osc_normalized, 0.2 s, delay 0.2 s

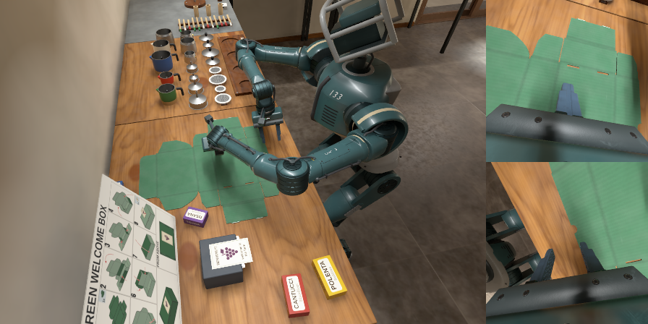R 302 -33 851, -15 16 -98, 97 -16 -17, 50. L 513 -55 831, -1 -62 -79, -100 1 0, 0. Base. Camera 574 838 1685, -12 -67 -73, -98 20 -2

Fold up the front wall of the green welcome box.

[0.052, -0.027, 0.000, -0.071, -0.091, 0.097, 0.10, 0.000, 0.000, 0.000, 0.000, 0.000, 0.000, 1.00, 0.000, 0.000, 0.000]
